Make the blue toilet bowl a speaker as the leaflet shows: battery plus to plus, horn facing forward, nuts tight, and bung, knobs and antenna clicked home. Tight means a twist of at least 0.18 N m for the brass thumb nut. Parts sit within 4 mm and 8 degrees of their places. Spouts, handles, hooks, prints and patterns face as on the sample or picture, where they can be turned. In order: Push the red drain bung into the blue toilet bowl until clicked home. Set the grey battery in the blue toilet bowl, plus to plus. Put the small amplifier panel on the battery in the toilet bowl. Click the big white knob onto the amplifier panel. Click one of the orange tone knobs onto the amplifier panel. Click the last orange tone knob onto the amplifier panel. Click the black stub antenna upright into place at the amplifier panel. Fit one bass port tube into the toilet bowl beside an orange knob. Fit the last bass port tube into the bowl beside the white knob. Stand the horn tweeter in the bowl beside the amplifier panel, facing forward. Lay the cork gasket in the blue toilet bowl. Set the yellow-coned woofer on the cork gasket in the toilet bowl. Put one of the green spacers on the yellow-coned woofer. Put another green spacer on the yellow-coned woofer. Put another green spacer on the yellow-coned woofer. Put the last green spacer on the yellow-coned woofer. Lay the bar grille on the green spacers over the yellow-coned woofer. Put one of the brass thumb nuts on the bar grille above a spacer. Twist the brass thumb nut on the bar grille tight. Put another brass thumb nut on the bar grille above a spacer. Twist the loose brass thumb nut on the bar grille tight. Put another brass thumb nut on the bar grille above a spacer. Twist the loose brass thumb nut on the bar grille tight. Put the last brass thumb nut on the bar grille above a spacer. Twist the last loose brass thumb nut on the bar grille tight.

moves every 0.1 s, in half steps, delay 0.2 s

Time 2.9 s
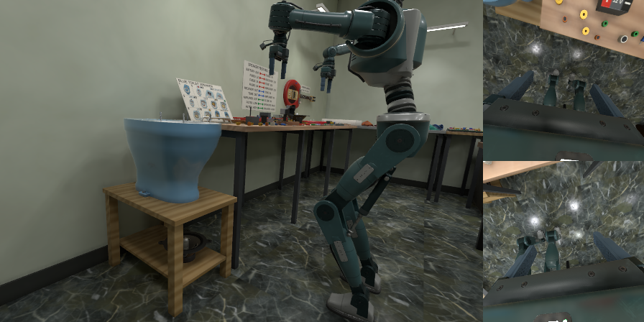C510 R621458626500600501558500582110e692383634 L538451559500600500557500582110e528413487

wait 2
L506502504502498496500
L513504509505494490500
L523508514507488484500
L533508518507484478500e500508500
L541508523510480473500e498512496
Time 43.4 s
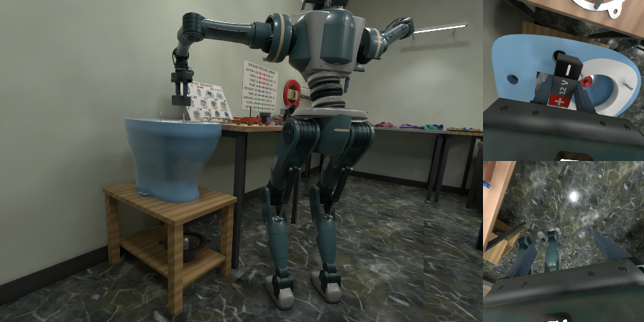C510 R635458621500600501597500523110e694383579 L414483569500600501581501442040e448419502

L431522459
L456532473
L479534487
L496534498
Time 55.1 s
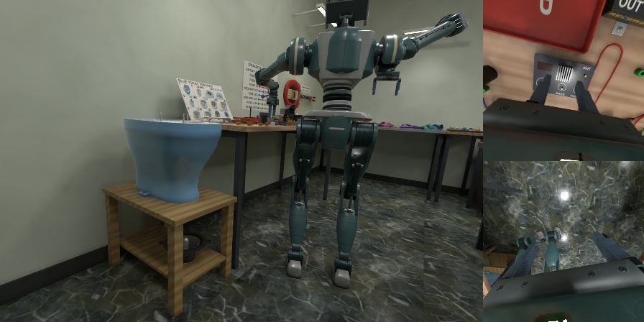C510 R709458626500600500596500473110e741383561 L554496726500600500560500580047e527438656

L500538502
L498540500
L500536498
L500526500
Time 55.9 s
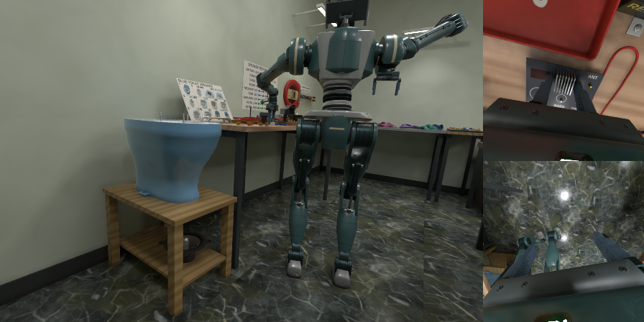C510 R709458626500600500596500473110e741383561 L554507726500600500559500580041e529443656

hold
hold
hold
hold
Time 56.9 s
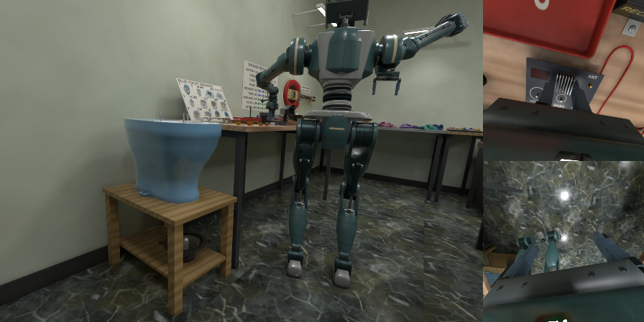C510 R709458626500600500596500473110e741383561 L554501726500600500561500580030e527439656

L471400490500518500500
L455414483498518500500
L443432478498518500500
L445460478500514500500
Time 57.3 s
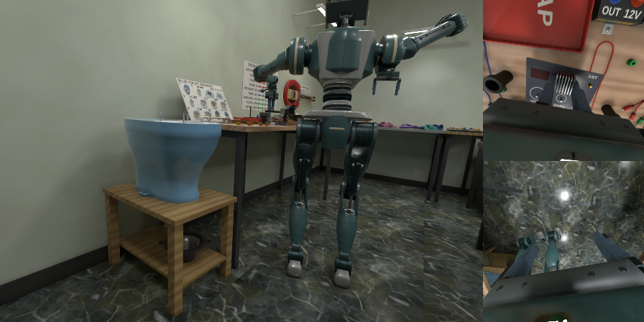C510 R709458626500600500596500473110e741382561 L549481724500600500571500571030e521431654

L457484483500510500500
L477498490
L492500497
hold
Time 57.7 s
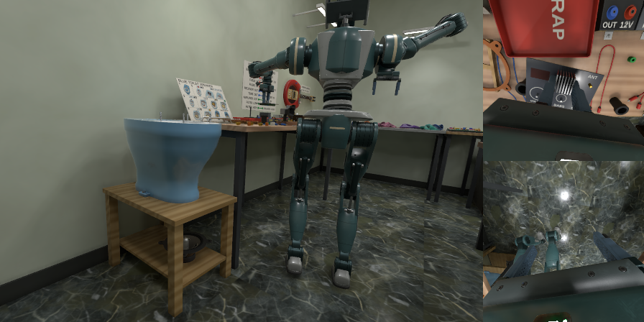C510 R709458625500600500596500473110e741382561 L539473720500600500577500564030e514428650

hold
B497502505
B489506517
B478512535
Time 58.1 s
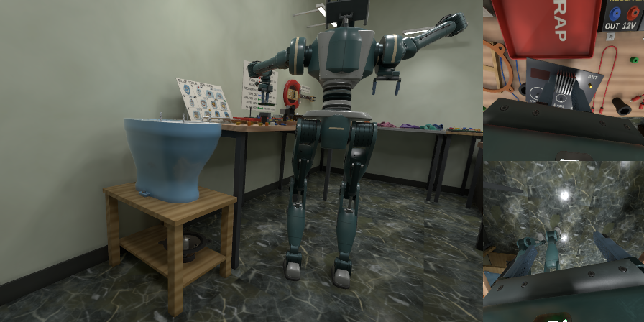C510 R709458626500600500597500474110e740382561 L538473719499600500577501564030e514428649

B468516550
B461519560
B459520564
B461520561
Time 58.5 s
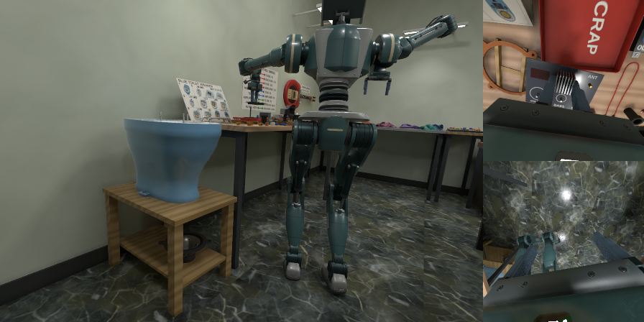C510 R687458628500600500599500490110e730382568 L502473692500600500565500576030e494428624

B467517552
B476512538
B488506520
B495503510
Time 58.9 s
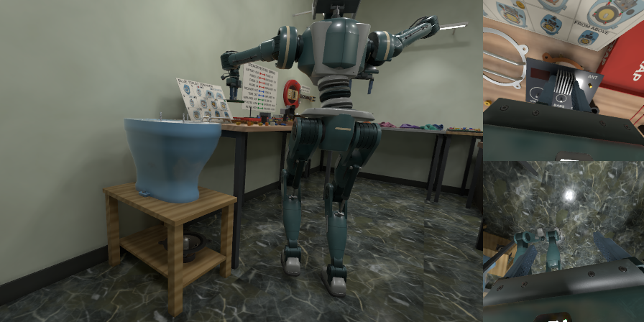C510 R668458626501600501600499503110e717382574 L477473666500600500555500584030e475428592

B494507515
L498500500500500500500 B486515529
B477523544
B471528554
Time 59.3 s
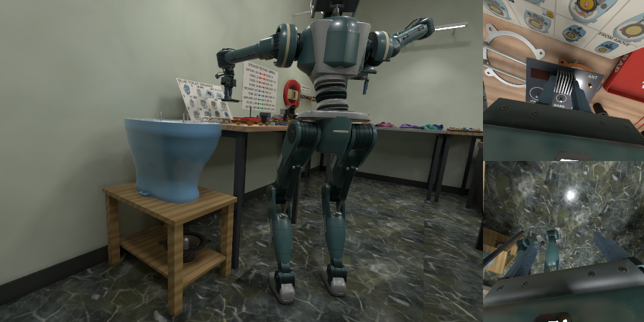C510 R660458627500600500600500508110e712383576 L468473656499600499550501586030e469428582

B469530557
B470529556
B473526551
B478521541
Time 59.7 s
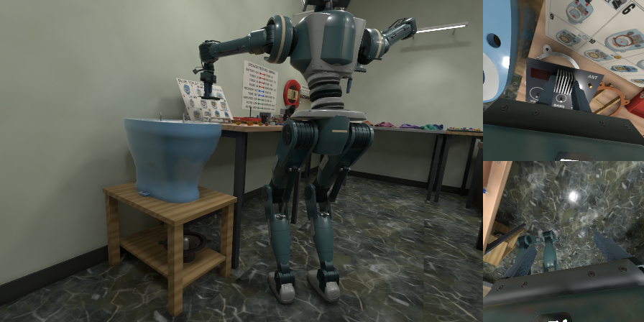C510 R633458622500600500597500525110e692382581 L437473619500600500535500594030e452428546

B486514528
B494506512
hold
hold
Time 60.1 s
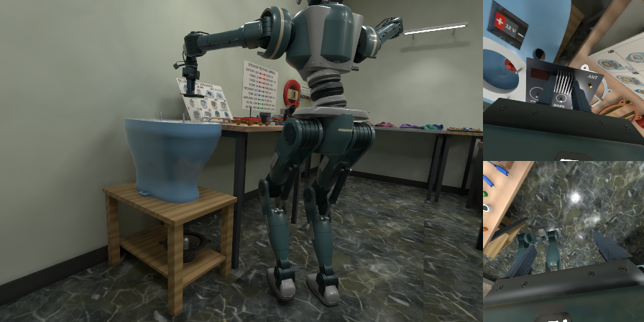C510 R618458617501600501594499533110e681382583 L424473597500600500527500596030e445428526

hold
hold
hold
hold
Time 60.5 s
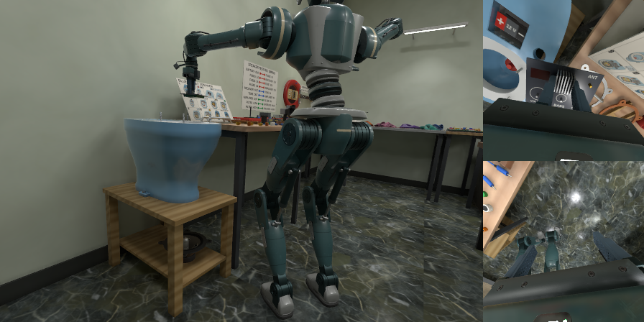C510 R619458618500600501594500533110e682382583 L425473598500600500527500596030e445428527

L493496491500502500500
L481494479500506500500
L465500460500510500500
L452510443500514500500
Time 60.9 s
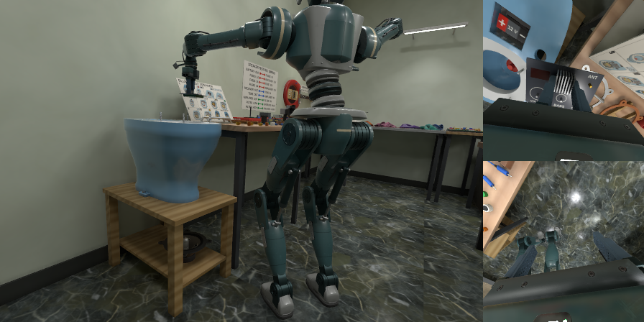C510 R619458618500600501594500533110e682382583 L423473596500600500529500596030e445428525

L444516434500516500500
L446518436500516500500
L453514447500514500500
L459514453500512500500
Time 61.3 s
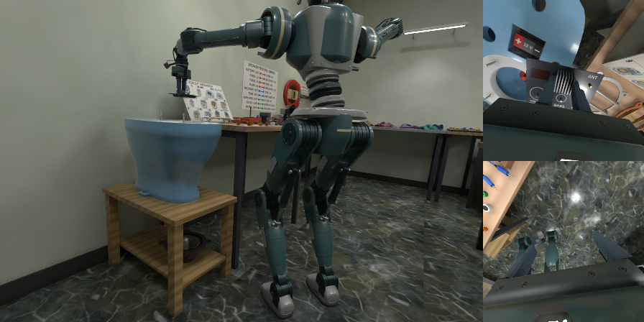C510 R619458618500600501594500533110e682383583 L412476583500600500539500592030e443428515

L455518449500514500500
L446528438500516500500
L444538436500518500500
L450548441500518500500
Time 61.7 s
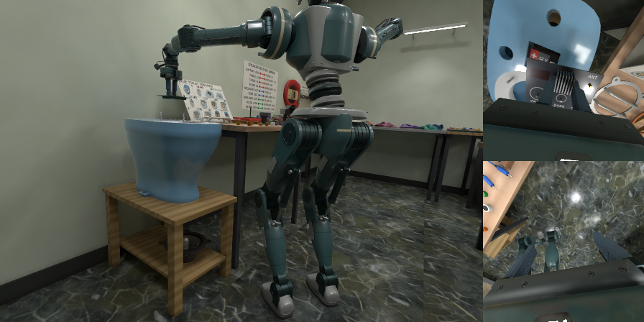C510 R619458618500600501594500533110e682383583 L402480571500600500549500587030e442428508

L467552460500514500500
L483550479500510500500
L494544494500506502500
L498538498
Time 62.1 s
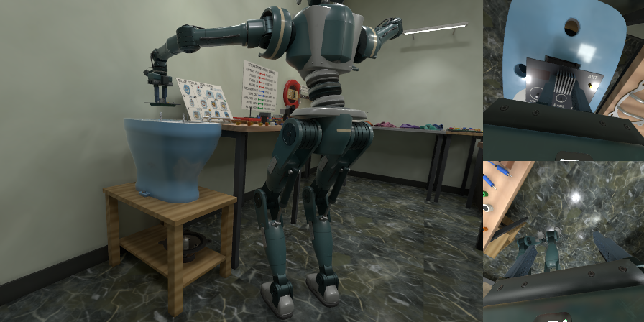C510 R619458618500600501594500533110e682383583 L394491562500600500558500581030e442430505

L500532500
L500528500
L500518500
hold
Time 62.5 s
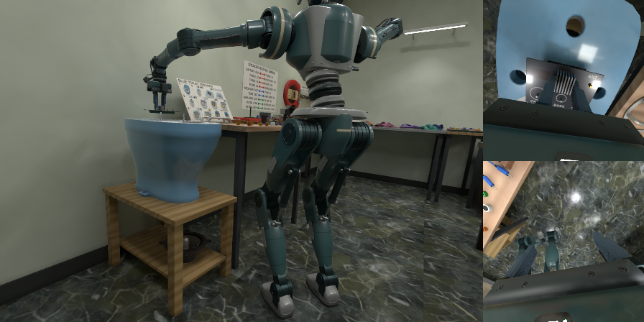C510 R619458618500600501594500533110e682382583 L394498562499600500559500581030e442433506

hold
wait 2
L502510502
L502522502e499500508
L502528500
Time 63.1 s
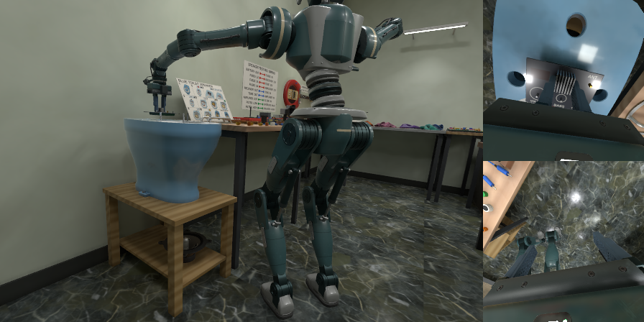C510 R619458618500600501594500533110e682382583 L394501562499600501559500581030e443433506

L500524500
L502520500
L500516500
L500516498
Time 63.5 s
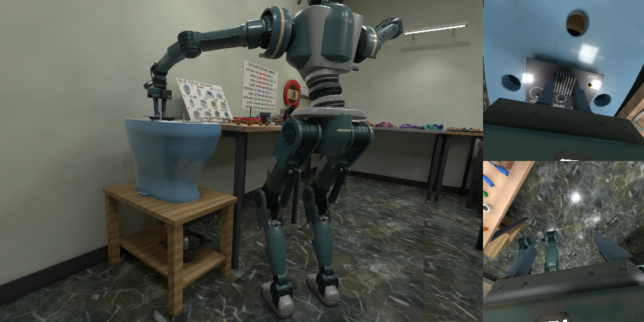C510 R619458618500600501594500533110e682382583 L394505562499600500559500581030e443434507

L500516500
hold
hold
L500502500500500500500
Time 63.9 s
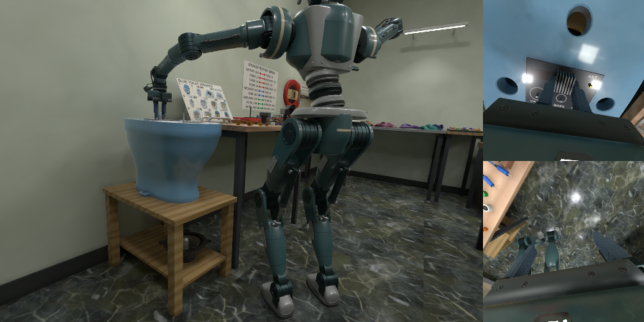C510 R619458618500600501594500533110e682382583 L394508562499600500559500581030e443435508

hold
L500502500500500500512
hold
hold
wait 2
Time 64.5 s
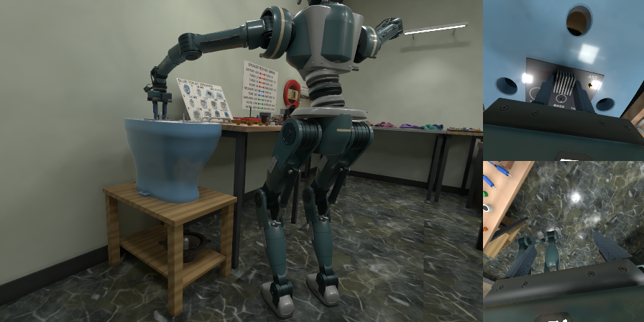C510 R619458618500600501594500533110e682382583 L394508562499600500559500581042e443435508

hold
L500480500
L502458500
L508432503500504500500
L520416507500506500503
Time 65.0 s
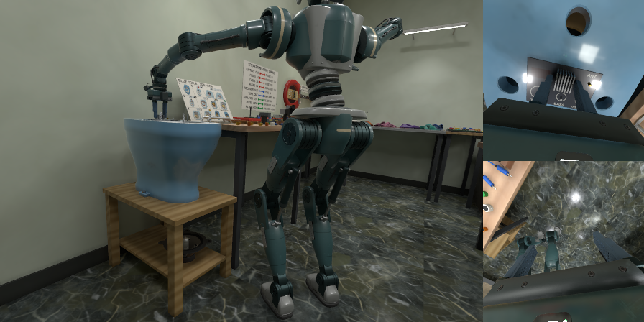C510 R619458618500600501594500533110e682382583 L394502562499600500559500581042e443434507

L547422519500508500500
L574440531500510498500
L592460536500512498500
L598476538500510500500
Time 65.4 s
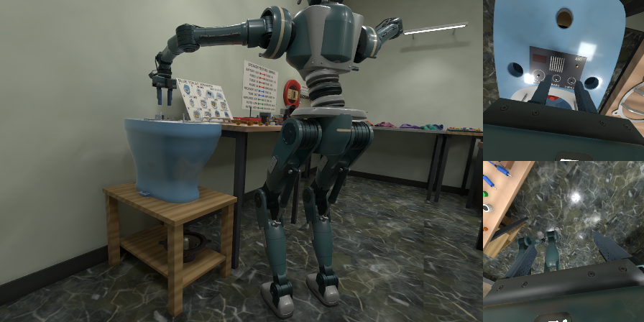C510 R619458618500600501594500533110e682382583 L404488566499600500564500577045e442429502

L604488541500510500500
L604496541500510498500
L604500541500510498500e498500524
L604500541498510498500e500506532
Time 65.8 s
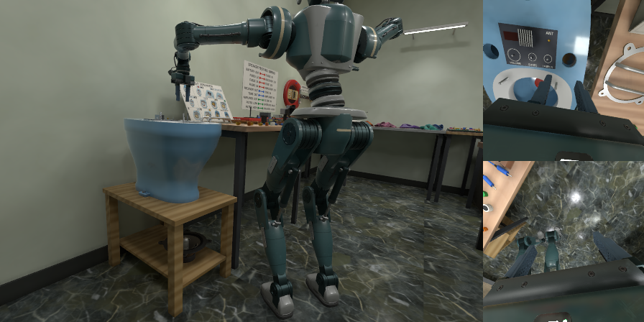C510 R619458618500600501594500533110e682382583 L426484575499600501570500572045e442429501

L604498541500510498500e502514536
L604500541500510498500e503514544
L602500541500508500500
L602500541500508500500
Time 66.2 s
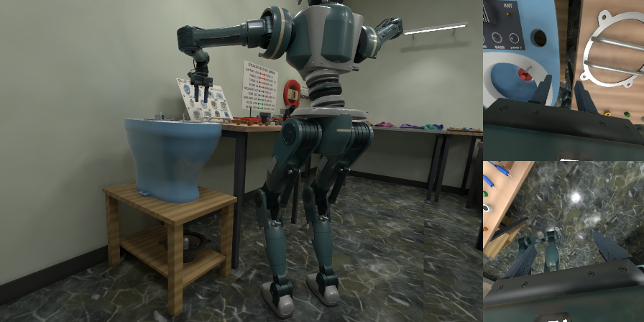C510 R619458618500600501594500533110e682382583 L451484585500600500575500566045e442430509

L604500541500510498500
L604500541500510498500
L603500543500510500500
L602500541500510500500
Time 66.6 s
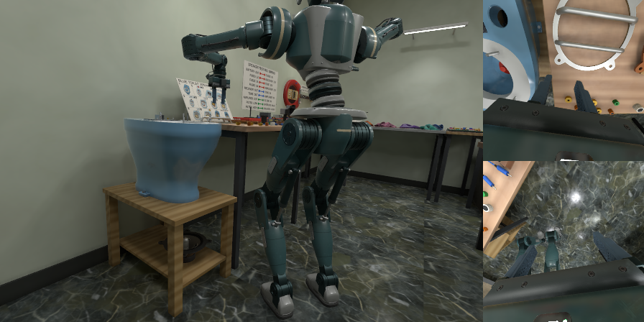C510 R619458618500600501594500533110e682382583 L470485592500600500579500561045e445435522

L602498541500508500500e531512576
L604500539500508500500e537508579
L604500541502510498500
L604500541500510498500
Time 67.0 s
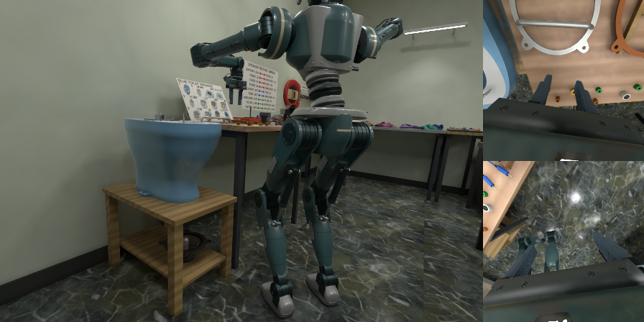C510 R619458618500600501594500533110e682382583 L493484601499600500583501556045e452438539

L602498541500510500500
L602500541500510500500
L604502541502510500500
L604504541502510498500
